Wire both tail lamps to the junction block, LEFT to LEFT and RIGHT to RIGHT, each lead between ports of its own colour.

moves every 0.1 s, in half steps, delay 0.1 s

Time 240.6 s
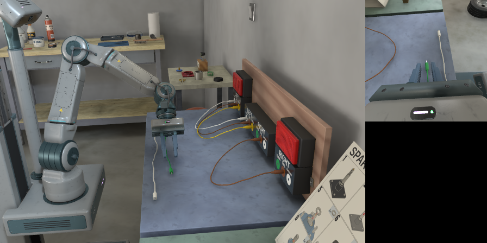C522 R486634508508572431401500489026e405554568

R501510496500502500500
R500520493
R502532490500502500500
R501538488500504500500
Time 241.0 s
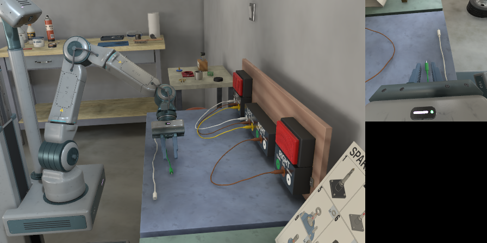C522 R486636507507572431401500490026e406555569

R500538490
R500530493
R501518496
R500512500
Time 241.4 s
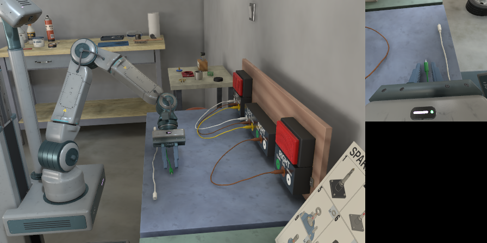C522 R486644505506572430400500492026e411558572

R499506502
hold
hold
R500500500500502500474
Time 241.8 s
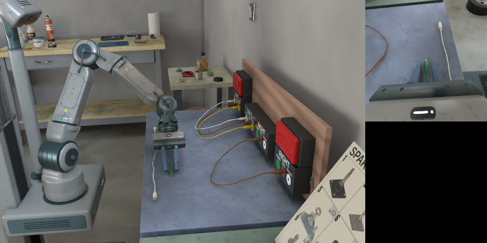C522 R486646505506572431400500491026e412558573

hold
hold
hold
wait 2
R507488497500494500500
